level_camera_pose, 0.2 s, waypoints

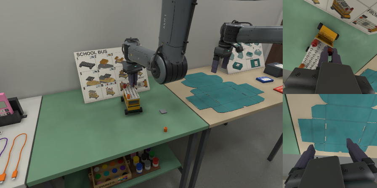R 444 366 894, 0 100 0, 80 0 60, 94. L -47 426 827, 0 100 0, 80 0 60, 14. Base. Camera 1332, 0 51 86, 100 0 0
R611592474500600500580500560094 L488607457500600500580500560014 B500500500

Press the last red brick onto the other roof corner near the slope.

L488607457500600500580500560007
